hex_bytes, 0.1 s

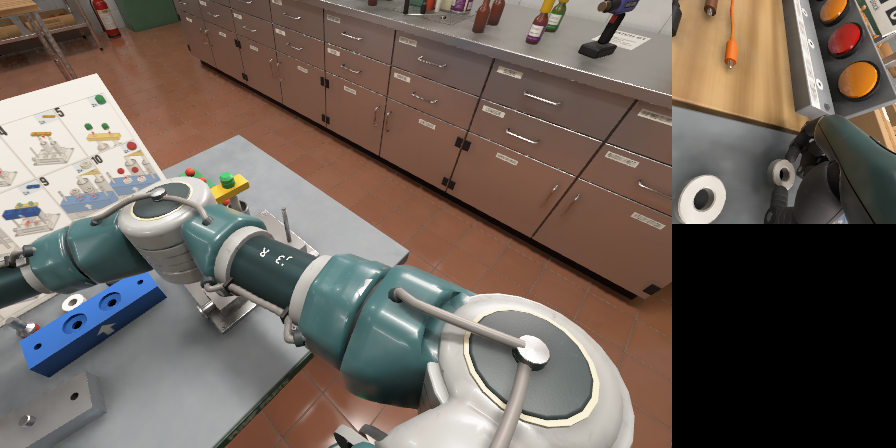R -583 493 111, -6 98 20, -97 -1 -26, 16, tips 17 24 106, 17 66 107, 6 43 71, -10 40 63, -21 39 57. Base. Head -47 49. Camera 1347, 0 75 66, 100 0 0

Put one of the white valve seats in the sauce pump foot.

7D9806746800800800FE7800800800800800800800800800800800800800800800800800800800800
